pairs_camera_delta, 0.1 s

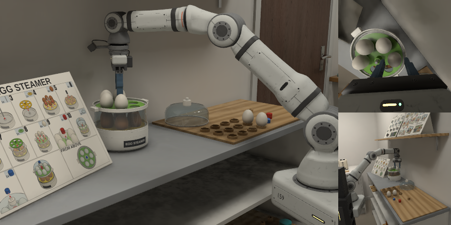R -168 -77 1585, 0 97 23, -17 -23 96, 54. Base. Camera 477, 0 -97 -24

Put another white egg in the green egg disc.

position x=+25 y=-14 z=+6 rotation rx=+0.0 ry=+0.3 rz=+0.0 | base forward=+0 left=+0 turn_left=+0.0
